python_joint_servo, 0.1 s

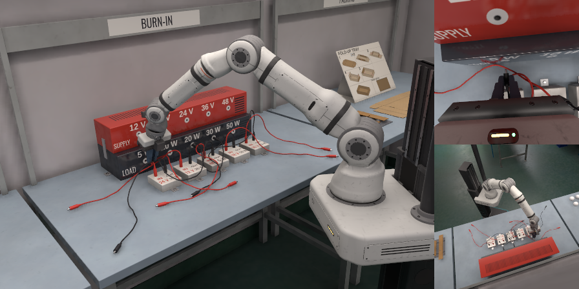R joints 29 51 78 -18 33 41, 669 -387 71, 20 -31 -93, -84 -55 0, 10. Torso joints 484. Base. Camera 547 1020 708, -8 -92 -39, -99 10 -4
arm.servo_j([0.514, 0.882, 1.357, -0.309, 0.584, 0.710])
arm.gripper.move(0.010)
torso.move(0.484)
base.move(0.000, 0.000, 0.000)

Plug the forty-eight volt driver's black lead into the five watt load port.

arm.servo_j([0.516, 0.907, 1.346, -0.317, 0.568, 0.721])
arm.gripper.move(0.000)
